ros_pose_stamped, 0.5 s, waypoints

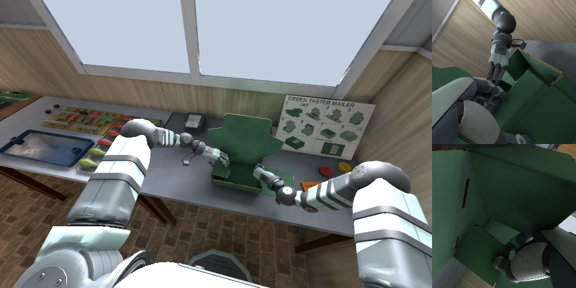R 566 -115 63, 92 -8 -39, 8 100 -1, 0, tips 14 38 103, 13 47 105, 6 38 52, -8 36 47. L 527 86 75, 1 -35 -94, -3 94 -35, 59, tips 12 -8 104, 19 -79 105, 3 -80 106, -11 -76 102. Base. Camera 131 17 695, 64 13 -76, 21 -98 0
right_pose: {position: {x: 0.5661, y: -0.1153, z: 0.0633}, orientation: {x: 0.031, y: 0.833, z: -0.025, w: 0.552}}
right_gripper: {position: 0.0000}
right_thumb: {thumb_x: 0.0138, thumb_y: 0.0385, thumb_z: 0.1025}
right_index: {index_x: 0.0135, index_y: 0.0473, index_z: 0.1051}
right_middle: {middle_x: 0.0055, middle_y: 0.0378, middle_z: 0.0523}
right_ring: {ring_x: -0.0083, ring_y: 0.0365, ring_z: 0.0471}
left_pose: {position: {x: 0.5268, y: 0.0865, z: 0.0754}, orientation: {x: -0.015, y: 0.984, z: -0.176, w: 0.002}}
left_gripper: {position: 0.0590}
left_thumb: {thumb_x: 0.0123, thumb_y: -0.0078, thumb_z: 0.1043}
left_index: {index_x: 0.0188, index_y: -0.0787, index_z: 0.1050}
left_middle: {middle_x: 0.0033, middle_y: -0.0801, middle_z: 0.1056}
left_ring: {ring_x: -0.0105, ring_y: -0.0763, ring_z: 0.1017}
base: {forward: 0.0000, left: 0.0000, turn_left: 0.000}

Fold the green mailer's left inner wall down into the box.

right_pose: {position: {x: 0.5639, y: -0.1174, z: 0.0599}, orientation: {x: 0.029, y: 0.830, z: -0.029, w: 0.556}}
right_gripper: {position: 0.0002}
right_thumb: {thumb_x: 0.0174, thumb_y: 0.0624, thumb_z: 0.0887}
right_index: {index_x: 0.0197, index_y: 0.0194, index_z: 0.0891}
right_middle: {middle_x: 0.0055, middle_y: 0.0378, middle_z: 0.0522}
left_pose: {position: {x: 0.5263, y: 0.0866, z: 0.0742}, orientation: {x: -0.015, y: 0.984, z: -0.175, w: 0.002}}
left_gripper: {position: 0.0420}
left_thumb: {thumb_x: 0.0123, thumb_y: -0.0135, thumb_z: 0.1033}
left_index: {index_x: 0.0178, index_y: -0.0782, index_z: 0.1049}
left_middle: {middle_x: 0.0033, middle_y: -0.0786, middle_z: 0.1056}
